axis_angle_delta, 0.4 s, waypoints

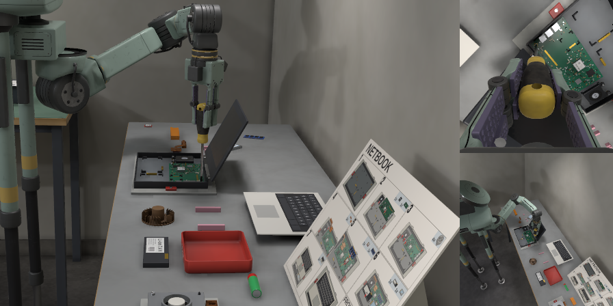R 593 -174 189, 0 0 -100, -76 65 0, 31. Base. Camera 486 -1881 592, 10 96 -28, 99 -9 4

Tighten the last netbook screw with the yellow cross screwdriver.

position: -0.2 -0.1 0.0; rotation: 0.00 0.00 1.00 49.1; gripper: 2.1
base: 0.0 0.0 0.0
